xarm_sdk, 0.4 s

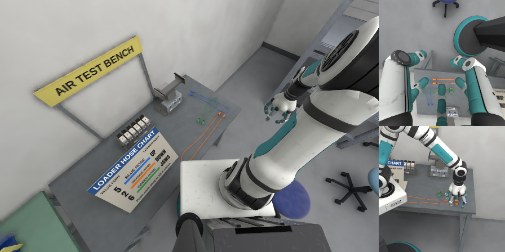R 412 -279 1159, 0 0 -100, 0 100 0, 71, tips 0 -61 147, 38 -12 150, 24 33 150, -18 24 148, -38 -12 150. Base. Camera 7 183 1797, 48 -2 -88, -4 -100 0
arm.set_servo_cartesian([412.2, -278.7, 1158.5, 180.0, -0.1, -180.0])
arm.set_gripper_position(384)
arm.move_thumb(0.0, -61.3, 147.2)
arm.move_index(38.1, -12.4, 149.5)
arm.move_middle(23.5, 32.5, 149.5)
arm.move_ring(-17.5, 24.0, 148.4)
arm.move_little(-38.1, -12.4, 149.5)
base.move(0.0, 0.0, 0.0)

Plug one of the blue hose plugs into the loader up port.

arm.set_servo_cartesian([412.1, -278.6, 1158.2, 180.0, -0.1, -180.0])
arm.set_gripper_position(268)
arm.move_thumb(0.0, -59.7, 146.4)
arm.move_index(33.2, -11.0, 147.1)
arm.move_middle(20.4, 28.5, 147.2)
arm.move_ring(-1.5, 2.3, 134.7)
arm.move_little(-33.2, -11.0, 147.1)
